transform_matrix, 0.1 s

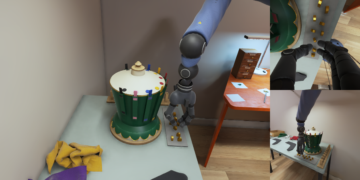R 590 -31 65, 0 0 -100, -70 -72 0, 13, tips 0 -18 176, 15 17 178, -15 17 178. Base. Camera 371 604 619, 51 -69 -52, -79 -61 3
matrix: 0.716 -0.698 -0.004 0.590 -0.698 -0.716 0.003 -0.031 -0.005 0.000 -1.000 0.065; gripper: 0.013; thumb: 0.000 -0.018 0.176; index: 0.015 0.017 0.178; middle: -0.015 0.017 0.178
base: 0.000 0.000 0.000

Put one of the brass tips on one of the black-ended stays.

matrix: 0.717 -0.697 0.000 0.589 -0.697 -0.717 0.006 -0.031 -0.004 -0.004 -1.000 0.062; middle: -0.015 0.016 0.178
